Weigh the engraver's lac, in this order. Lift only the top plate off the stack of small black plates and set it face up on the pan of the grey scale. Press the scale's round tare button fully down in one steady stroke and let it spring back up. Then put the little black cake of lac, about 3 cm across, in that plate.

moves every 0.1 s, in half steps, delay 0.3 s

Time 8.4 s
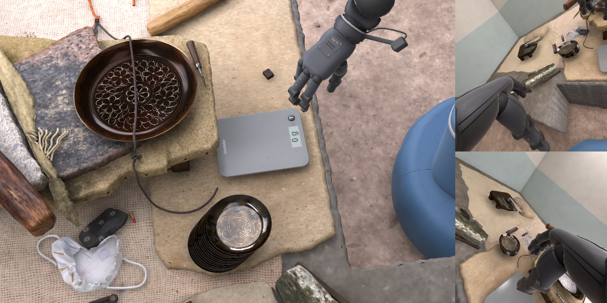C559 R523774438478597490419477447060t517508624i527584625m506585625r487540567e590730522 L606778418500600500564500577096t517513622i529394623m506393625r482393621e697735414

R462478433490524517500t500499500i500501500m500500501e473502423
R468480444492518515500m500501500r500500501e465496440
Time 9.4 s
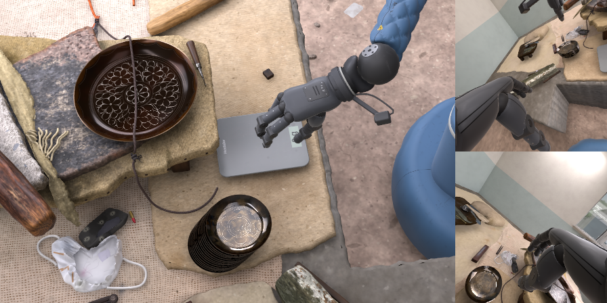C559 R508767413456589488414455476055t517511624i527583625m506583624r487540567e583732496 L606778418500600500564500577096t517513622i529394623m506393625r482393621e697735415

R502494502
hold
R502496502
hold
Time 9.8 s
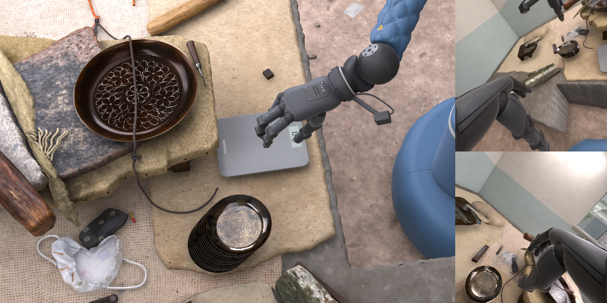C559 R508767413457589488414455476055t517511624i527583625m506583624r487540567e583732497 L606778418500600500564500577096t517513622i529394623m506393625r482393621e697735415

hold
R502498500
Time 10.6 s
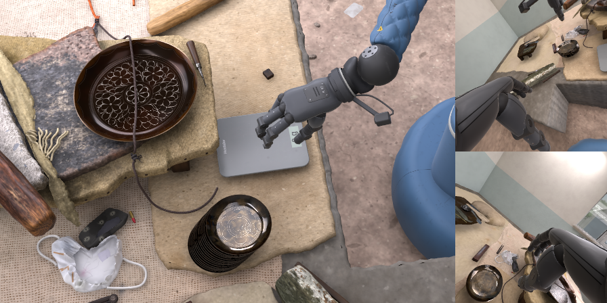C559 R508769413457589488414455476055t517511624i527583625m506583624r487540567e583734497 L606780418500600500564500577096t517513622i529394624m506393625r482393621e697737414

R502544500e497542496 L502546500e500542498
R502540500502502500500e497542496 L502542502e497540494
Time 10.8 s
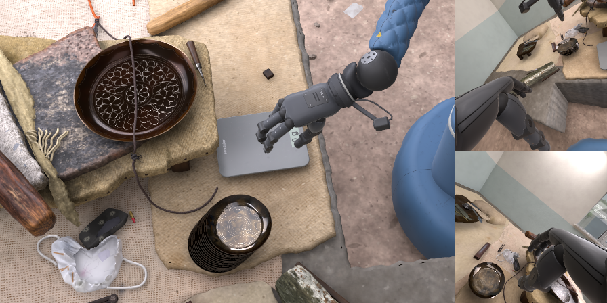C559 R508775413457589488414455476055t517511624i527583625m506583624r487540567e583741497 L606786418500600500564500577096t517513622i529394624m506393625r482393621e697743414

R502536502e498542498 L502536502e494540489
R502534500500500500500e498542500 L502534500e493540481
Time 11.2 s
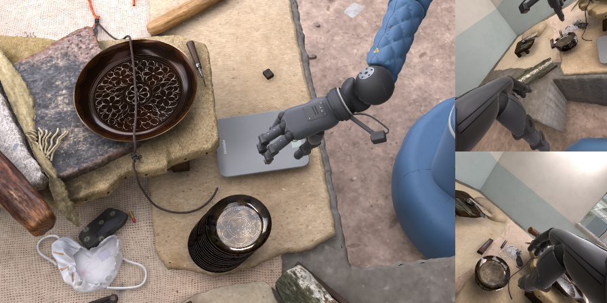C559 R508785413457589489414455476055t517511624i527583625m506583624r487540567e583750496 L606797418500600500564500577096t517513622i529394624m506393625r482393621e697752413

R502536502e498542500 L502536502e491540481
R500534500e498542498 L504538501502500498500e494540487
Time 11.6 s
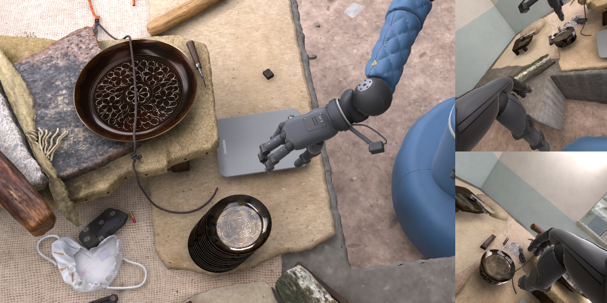C559 R508793413457590489414455476055t517511624i527583625m506583624r487540567e583757497 L606805418501600501564499577096t517513622i529394623m506393625r482393621e696759409

R502536502e496542501 L505548505504500497500e498542498
R500536502e498542500 L505548505504500497500e498542498
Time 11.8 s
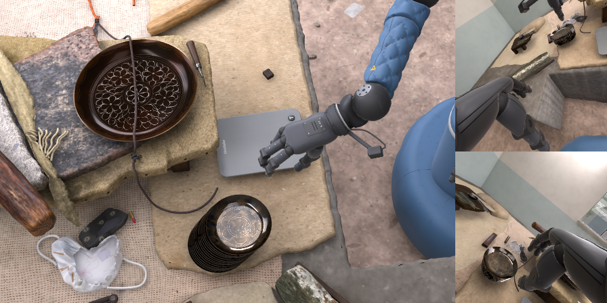C559 R508799413457590489414455476055t517511624i527583625m506583624r487540567e583764497 L606810419502600502564498577096t517513622i529394623m506393625r482393621e695766408

R500534500e498542498 L505546505504500497500e498542498
R502530500e496542501 L505540503504500497500e497542496
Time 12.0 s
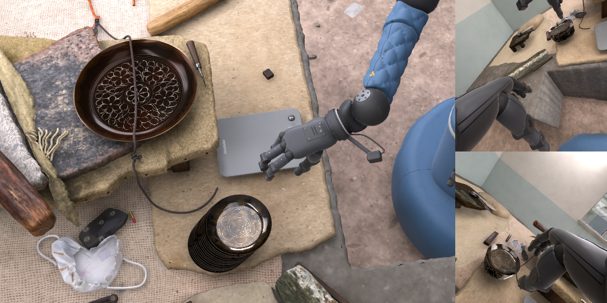C559 R508803413457590489414455476055t517511624i527583625m506583624r487540567e582769497 L607816419503600503564496577096t517513622i529394623m506393625r482393621e695771407

R502520500498500502500e494538501 L505530503e497540496
R502508500e496524501 L502516502e498524498
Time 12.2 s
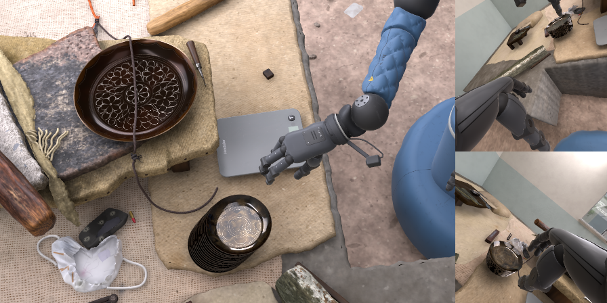C559 R508807414457590489414455476055t517511624i527583625m506583624r487540567e582774497 L607822420504600504564494577096t517513622i529394624m506393625r482393621e695775407

Re498508498
L502498502
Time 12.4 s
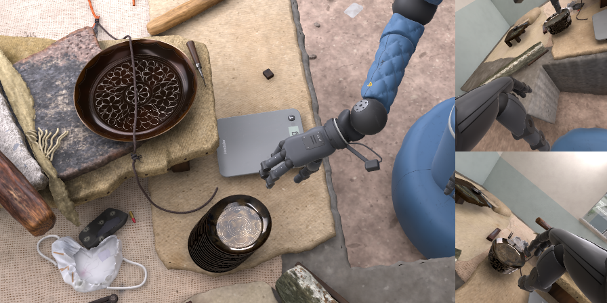C559 R508811413457589489414455476055t517511624i527583625m506583624r487540567e582778497 L607826420505600506564493577096t517513622i529394623m506393625r482393621e695780407

hold
hold
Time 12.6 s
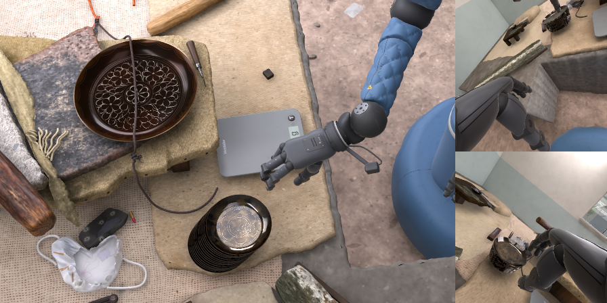C559 R508812413456589488414455476055t517511624i527583625m506583624r487540567e582779498 L607827420505600506564493577096t517513622i529394623m506393625r482393621e695781407

hold
R494516487497500508500t500505500i500495500m500495500
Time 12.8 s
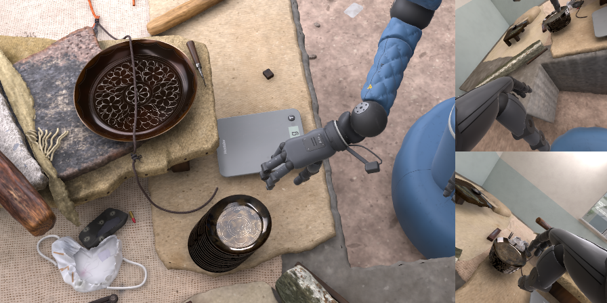C559 R508811413456589488414454477055t517511624i527583625m506583624r487540567e582779498 L607827420504600506564493577096t517513622i529394623m506393625r482393621e695781407

R488536471494500517500e492500473
R487548463495500521500i500495500m500495500e479498465
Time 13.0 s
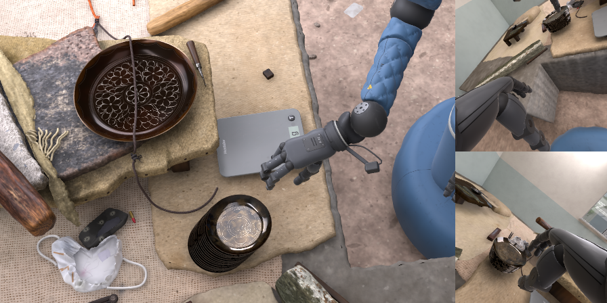C559 R508811413456589488414455477055t517511624i527583625m506583624r487540567e582779498 L608827420505600506564493577096t517513622i529394623m506393625r482393621e695781407

R485550464493500523500t500504500i500495500m500495500e478498457
R490540469495500519500t500504500i500495500m500495500e476496461
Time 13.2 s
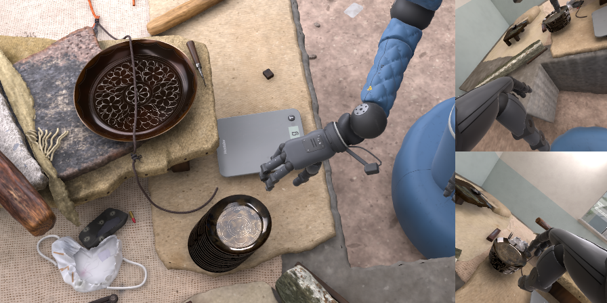C559 R507814411452587487416451477051t517513624i527580625m506581625r487540567e581779495 L608827420505600506564493577096t517513622i529394623m506393625r482393621e695781407

R493526479496498515500t500504500i500495500m500495500e472494472
R488520489497500508500t500504500i500495500m500495500e477494477
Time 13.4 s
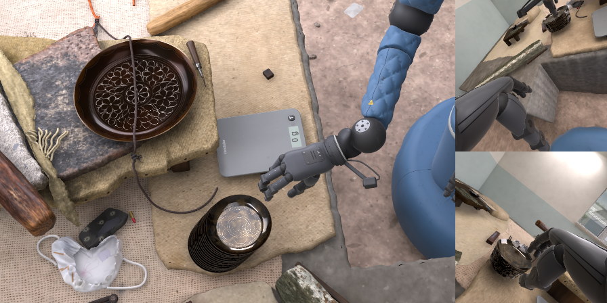C559 R505820407445582486421443478045t517516624i526577625m506578625r487540567e579779490 L608827420505600506564493577096t517513622i529394623m506393625r482393621e695781407

R487520494t500504500i500495500m500495500
R487518494t500505500i500495500m500495500
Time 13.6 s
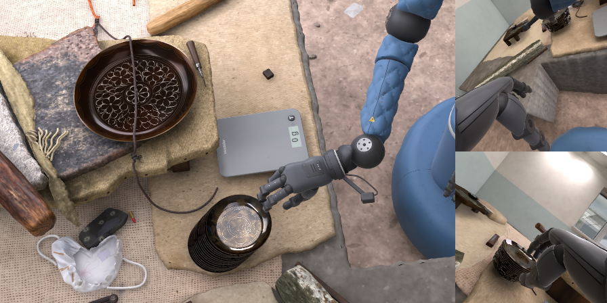C559 R504823404441579484424439479041t517518624i526575625m506575625r487540567e577779488 L608827420505600506564493577096t517513622i529394623m506393625r482393621e695781407

R487516496t500505500i500495500m500495500
R492508497t500505500i500495500m500495500
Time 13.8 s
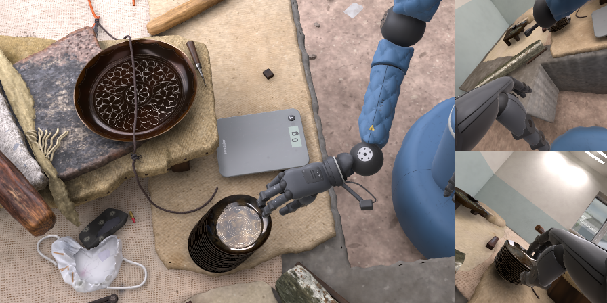C559 R502826403438577483426436480035t517520624i526572625m506572625r487540567e575778486 L608827420505600506564493577096t517513622i529394623m506393625r482393621e695781407

Rt500505500i500495500m500495500
Rt500505500i500495500m500495500
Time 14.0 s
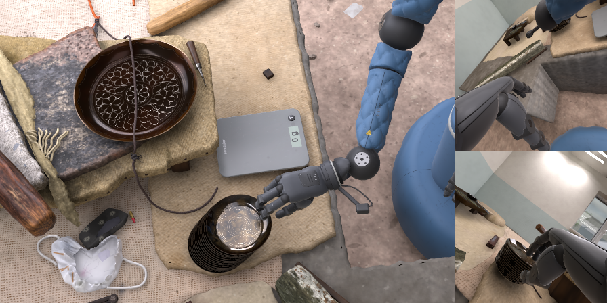C559 R501828402438577483426436480030t517522624i525568625m506569625r487540567e574778484 L608827420505600506564493577096t517513622i529394623m506393625r482393621e695781407

Rt500506500i500495500m500495500
Rt500506500i500495500m500495500
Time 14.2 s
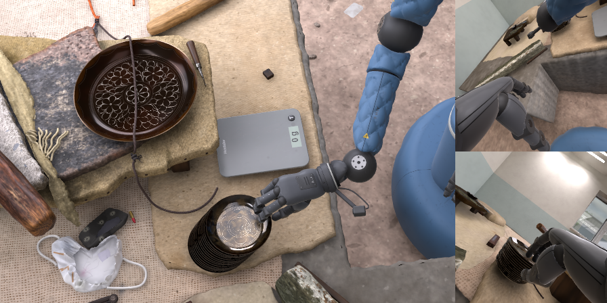C559 R499830402438577483426436480022t517526624i525564625m506565625r487540567e573777482 L608827420505600506564493577096t517513622i529394623m506393625r482393621e695781407

Rt500506500i499495500m500495500
Rt500506500i499494500m500495500
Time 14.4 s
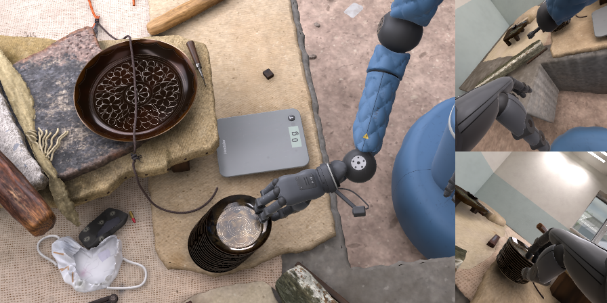C559 R499829402438577483426436480017t517528624i525562625m506562625r487540567e573777482 L608827420505600506564493577096t517513622i529394623m506393625r482393621e695781407

Rt500506500i499494500m500499500
Rt500506500i500498500m500501500
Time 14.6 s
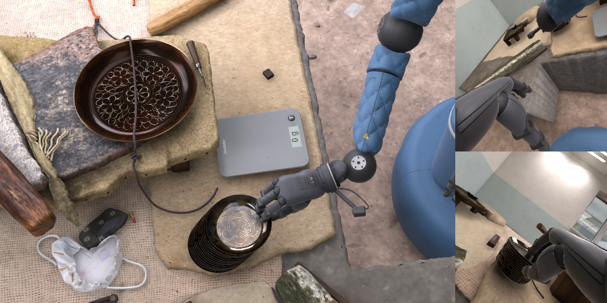C559 R499829402438577483426436480009t517533624i525558625m506559625r487540567e573777482 L608827420505600506564493577096t517513622i529394623m506393625r482393621e695781407

Rt500506498i500496498m500496498r500500499
Rt502518492i499489495m500490495r500500497
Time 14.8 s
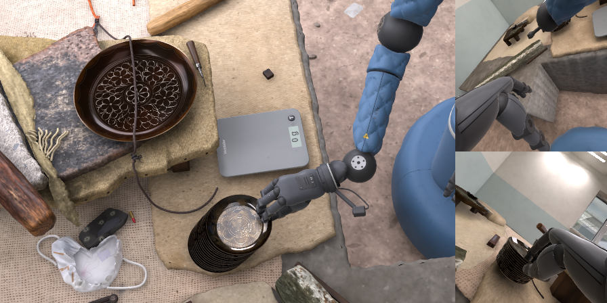C559 R499829402438577483426436480003t517536624i524556625m506557625r487540567e573777482 L608827420505600506564493577096t517513622i529394623m506393625r482393621e695781407

Rt504531483i498481491m500483491
R502490500497500508500t506539476i498478488m500480488r500500497
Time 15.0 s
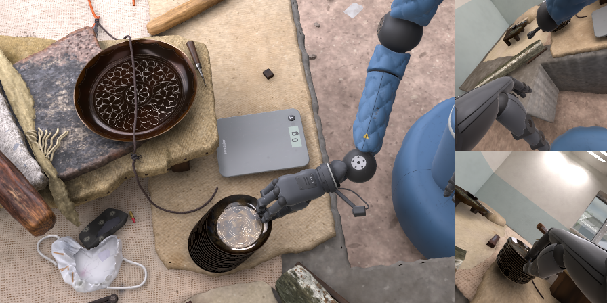C559 R499829402438577483426436480003t517537625i524555626m506557625r487540567e573777482 L608827420505600506564493577096t517513622i529394623m506393625r482393621e695781407

R504482501494500517500r500500497
R504478501493500523500t507536478i498478489m500481489r500500497
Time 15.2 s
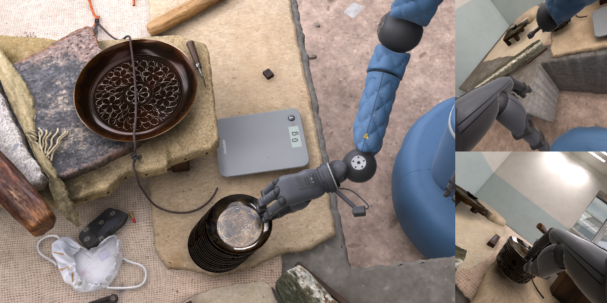C559 R499830402438577483426436480000t517539623i524554625m506555624r487540565e573777482 L608827420505600506564493577096t517513622i529394623m506393625r482393621e695781407

R504474501494500527500r500500497
R504472501492500529500t507535479r500500497
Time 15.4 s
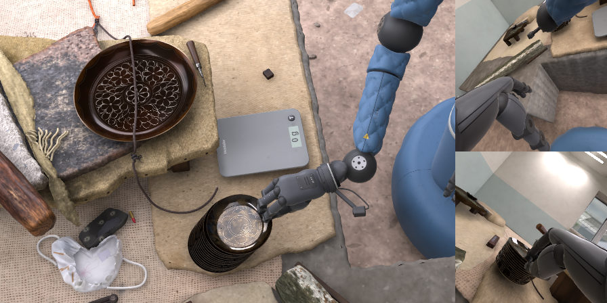C559 R499828402435574482429432481000t516541622i524553624m506554624r487540564e573777482 L608827420505600506564493577096t517513622i529394623m506393625r482393621e695781407

R506470501492500529500
R508472501492500527500t507533480i498476487r500501497
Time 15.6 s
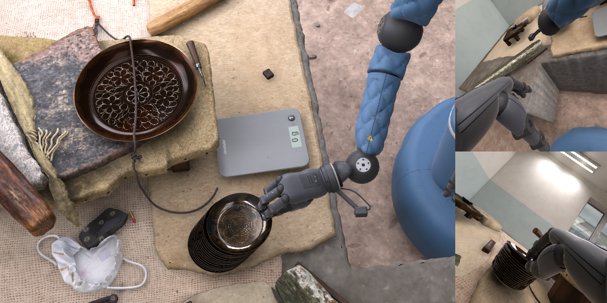C559 R499827402430569481434427482000t516542622i524554624m506554624r487540562e573777482 L608827420505600506564493577096t517513622i529394623m506393625r482393621e695781407

R508476501493500523500
R506480501495500519500
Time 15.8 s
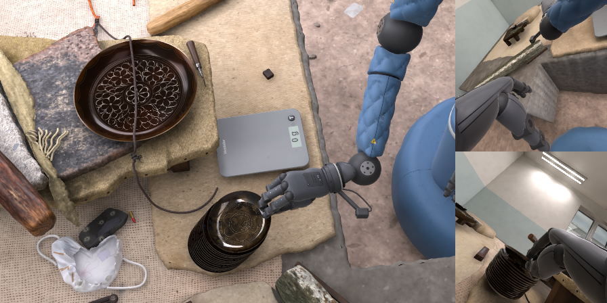C559 R499824402423560479442420484000t516543622i524554625m506555624r487540560e572777481 L608827420505600506564493577096t517513622i529394623m506393625r482393621e695781407

R504482501496500515500t507533481m500480488r500501499
R502488502497500508500
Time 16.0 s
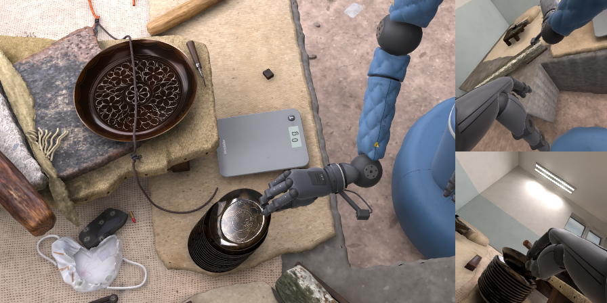C559 R500821402417551477451414487000t516543621i524555625m506555624r487541559e572777480 L608827420505600506564493577096t517513622i529394623m506393625r482393621e695781407

hold
hold
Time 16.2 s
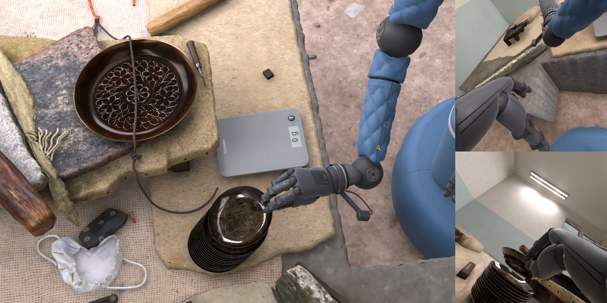C559 R501818402413543476458410489000t516543621i524555625m506555624r487541557e572777478 L608827420505600506564493577096t517513622i529394623m506393625r482393621e695781407

R512498527500502502500
R524500555499504504500
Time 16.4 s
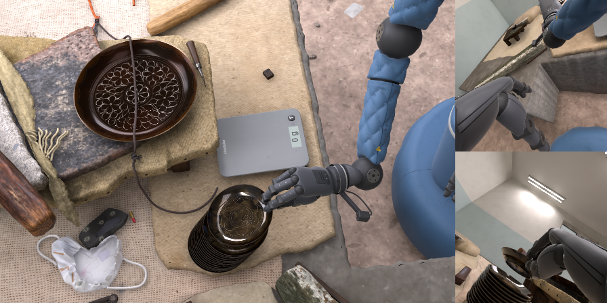C559 R501817402412541476461409489000t516543621i524555625m506555624r487542557e572777478 L608827420505600506564493577096t517513622i529394623m506393625r482393621e695781407

R533502580499506504500
R535502590499508504500
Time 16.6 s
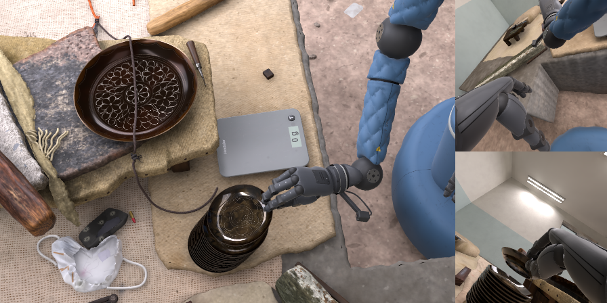C559 R501817402412541476461409489000t516543621i524555625m506555624r487542557e572777478 L608827420505600506564493577096t517513622i529394623m506393625r482393621e695781407

R535508596499508506500
R532512597499508506500
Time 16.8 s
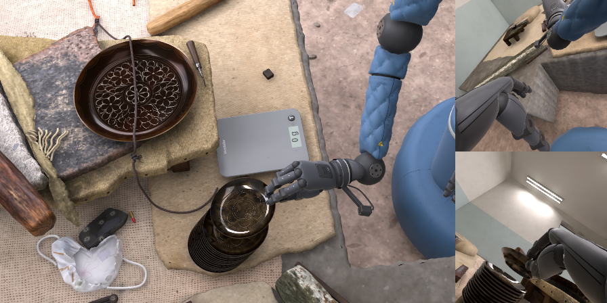C559 R503818408411540477461408490000t516543622i524555625m506555624r487542557e573777483 L608827420505600506564493577096t517513622i529394623m506393625r482393621e695781407

R524520598500508502500
R515526597500510498500
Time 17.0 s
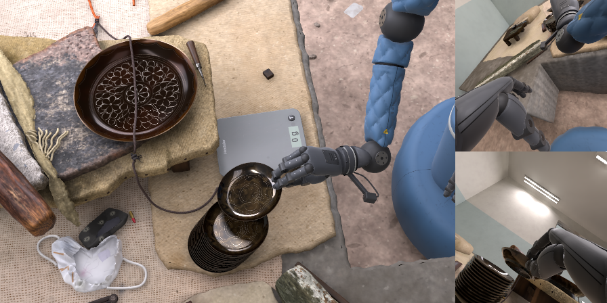C559 R508818420410538480463408492000t516543622i524555625m506555625r487542557e577778496 L608827420505600506564493577096t517513622i529394623m506393625r482393621e695781407

R507534594499510496500t508532481i498475486m500480487r500501500
R500540591501508496500
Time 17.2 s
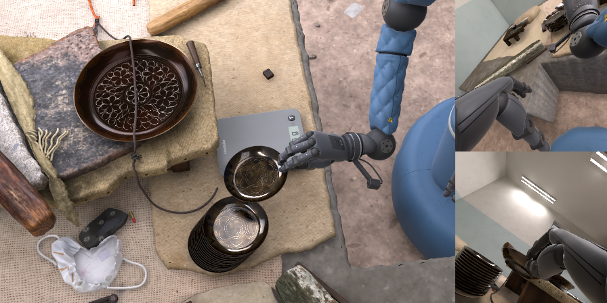C559 R511820429409537482464407493000t516543622i524555625m506555624r487542557e578778499 L608827420505600506564493577096t517513622i529394623m506393625r482393621e695781407

R498542587501508496500
R497540577501508494500
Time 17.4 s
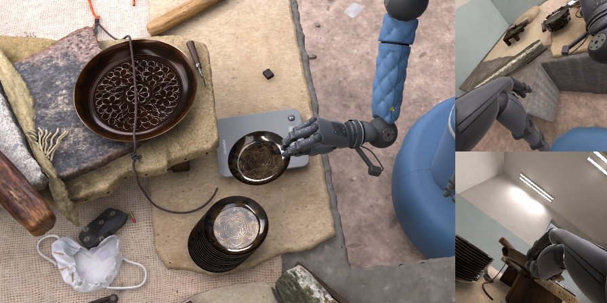C559 R513824442409538486462408495000t516543622i524555625m506555624r487542557e580777507 L608827420505600506564493577096t517513622i529394623m506393625r482393621e695781407

R491536552501506490500
R486532528502502488500
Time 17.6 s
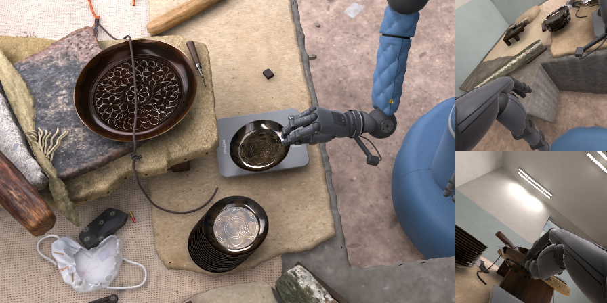C559 R512829452409540488460408495000t517543622i524555625m506554624r486543557e581776510 L608827420505600506564493577096t517513622i529394623m506393625r482393621e695781407

R486528512502500486500
R488522504502502486500
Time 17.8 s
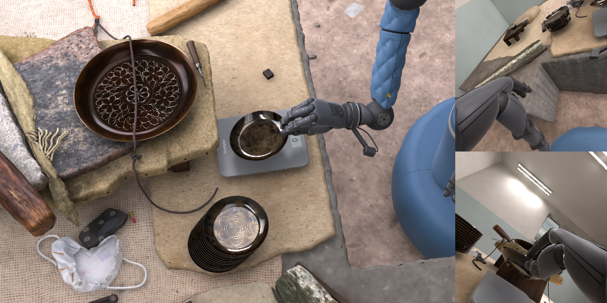C559 R512834460410543491457410496000t517543622i524555625m506554624r486543557e581776511 L608827420505600506564493577096t517513622i529394623m506393625r482393621e695781407

R494516499502502488500
R498512498501500490500
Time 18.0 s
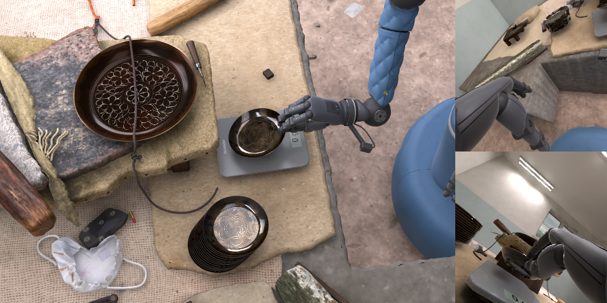C559 R510837462412546491454411496000t517543622i524555625m506554624r486543557e581776511 L608827420505600506564493577096t517513622i529394623m506393625r482393621e695781407

R500510498501500490500
R500510500501500490500
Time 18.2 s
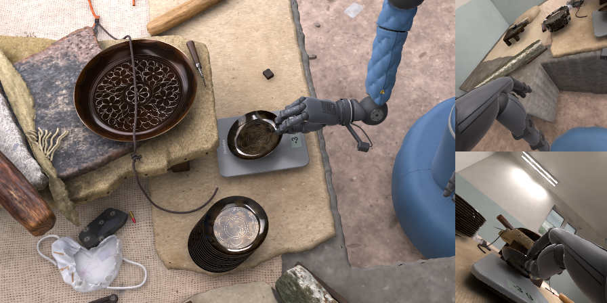C559 R509841463415552492448415495000t517543622i524554625m506554624r486543557e580776511 L608827420505600506564493577096t517513622i529394623m506393625r482393621e695781407

R500510500501500490500
R500508500501500490500
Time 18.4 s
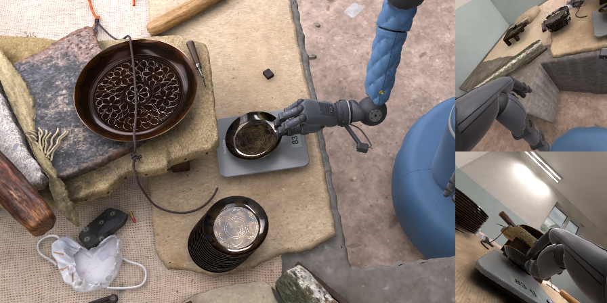C559 R509842462416554492446416495000t517543622i524554625m506554624r486543557e580776511 L608827420505600506564493577096t517513622i529394623m506393625r482393621e695781407

R500504500501500494500
hold
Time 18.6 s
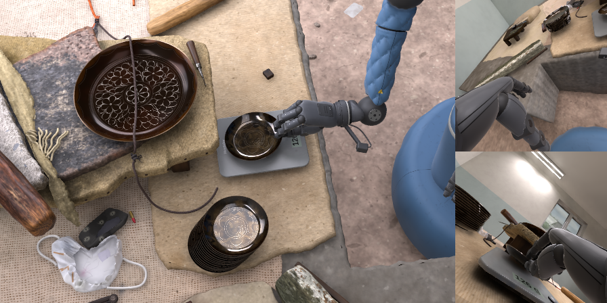C559 R509844462419558493442419495000t517542622i524554624m506554624r486543557e580775512 L608827420505600506564493577096t517513622i529394623m506393625r482393621e695781407

hold
hold
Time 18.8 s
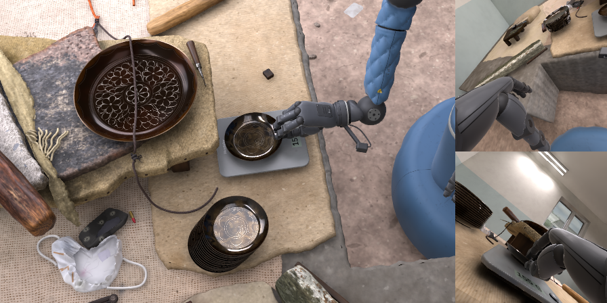C559 R508845462421561493439421495000t517542622i524554624m506553624r486543557e580775512 L608827420505600506564493577096t517513622i529394623m506393625r482393621e695781407

Rt504518493i499487495m500490495
Rt500499500i500499500m500499500
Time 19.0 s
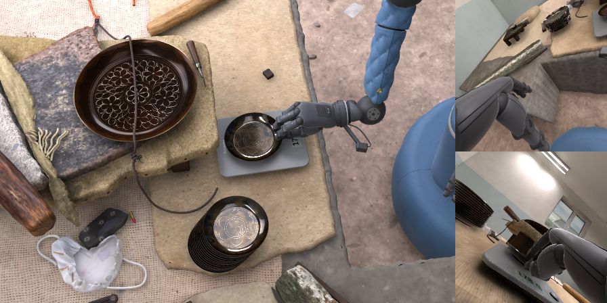C559 R508845462421561493439421494000t517542622i524554624m506553623r486543557e580775512 L608827420505600506564493577096t517513622i529394623m506393625r482393621e695781407

Ri500501500m500501500
Rt500499500i500502500m500502500
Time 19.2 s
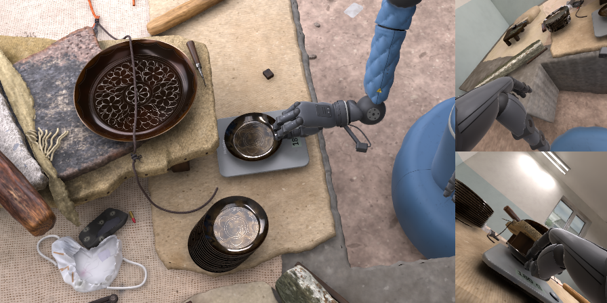C559 R508845462421561493439421494000t517542622i524554624m506553623r486543557e580775512 L608827420505600506564493577096t517513622i529394623m506393625r482393621e695781407

Rt500500499i500502499m500502499
R502496502t500499499i500503499m500503499
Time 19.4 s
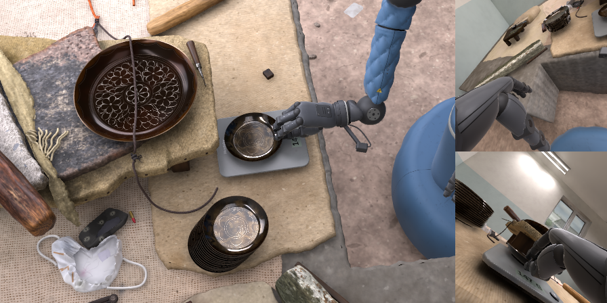C559 R508845462421561493439421494000t517540623i524554625m506554624r486543557e580775512 L608827420505600506564493577096t517513622i529394623m506393625r482393621e695781407

Rt500495500i500505500m500505500r500499504
Rt500494501r500499505
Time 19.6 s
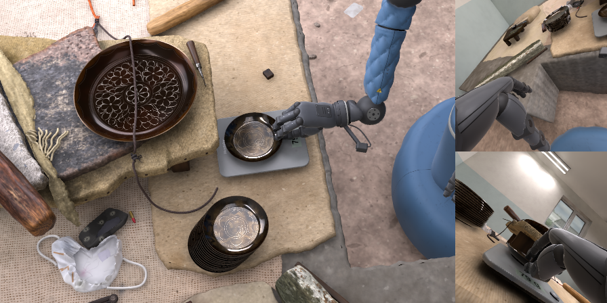C559 R508845462422562493439421494001t517538623i524556625m506556624r486543557e580775512 L608827420505600506564493577096t517513622i529394624m506393625r482393621e695781407

Rm500503501r500499505
Rt500495502i500502501r500499505
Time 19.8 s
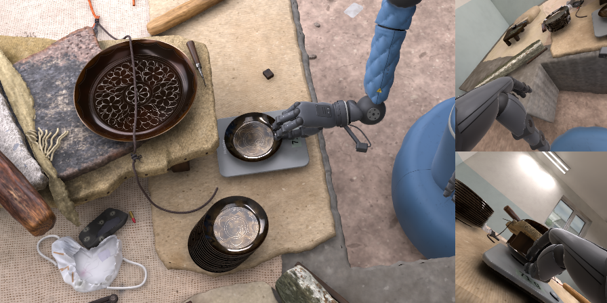C559 R509845462422562493439421494003t517537622i524557624m506557623r486543557e580775512 L608827420505600506564493577096t517513622i529394623m506393625r482393621e695781407

R502498500t500495502i500501500r500499504
R500496500t500494502r500499504
